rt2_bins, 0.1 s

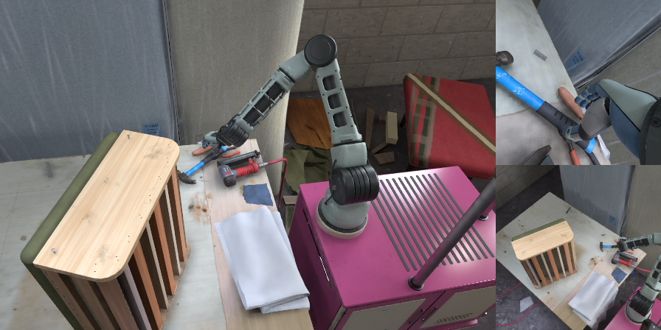R 708 -454 53, 6 -12 -99, 59 -79 13, 46, tips 12 10 104, 18 68 105, 3 69 105, -10 69 102, -23 70 92. Camera 826 672 1167, -17 -67 -73, -98 19 5

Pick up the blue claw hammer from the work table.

0 128 128 122 128 128 128 111 128 128 128 128 128 128 128 128 128 128 128 128 128 128 128
